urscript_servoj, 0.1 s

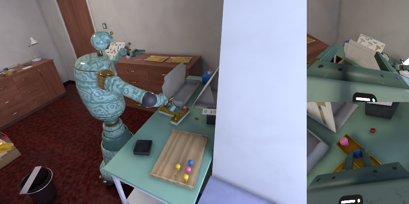R joints 76 50 -109 106 30 -64 -67, 541 -256 66, 70 -3 -71, -4 -100 0, 25. L joints -9 49 41 123 -98 52 -36, 462 409 397, 90 -44 -7, -44 -90 7, 110. Torso joints 349. Base. Camera 81 -1339 882, 20 83 -52, 95 -30 -13
servoj([1.3260, 0.8700, -1.9040, 1.8468, 0.5218, -1.1158, -1.1612]) # right
rq_move(197) # right
servoj([-0.1565, 0.8515, 0.7096, 2.1435, -1.7144, 0.9063, -0.6366]) # left
rq_move(0) # left
set_torso([0.349])
set_base([0.000, 0.000, 0.0000])

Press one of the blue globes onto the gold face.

servoj([1.3194, 0.8678, -1.9043, 1.8427, 0.5135, -1.1143, -1.1570]) # right
rq_move(254) # right
set_base([0.000, 0.000, 0.0001])
